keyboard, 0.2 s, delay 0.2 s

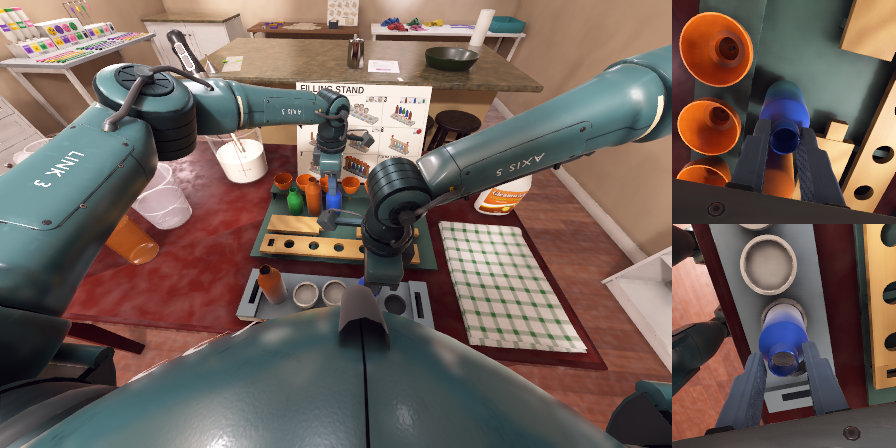R 67 379 190, -1 100 0, 8 0 100, 31. L -8 404 476, 1 100 0, -8 0 -100, 23. Base. Head 5 50. Camera 515, 0 76 65, 100 0 0

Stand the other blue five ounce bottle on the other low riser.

R> d4 r15 w4 L> r19 x4
